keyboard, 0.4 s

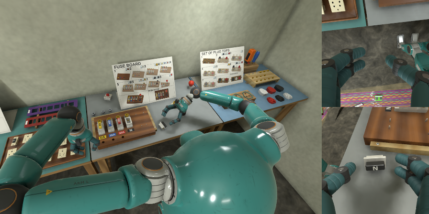R 93 791 661, -69 60 -41, -51 0 86, 63, tips 0 -41 145, 12 39 147, -12 39 147. L -286 683 372, 0 100 1, 98 0 20, 32, tips 0 25 145, 12 -24 147, -12 -24 147. Base. Camera 856, 4 72 69, 100 -6 0

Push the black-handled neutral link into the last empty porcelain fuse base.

R> a3 f8 s2 q1 L> x1
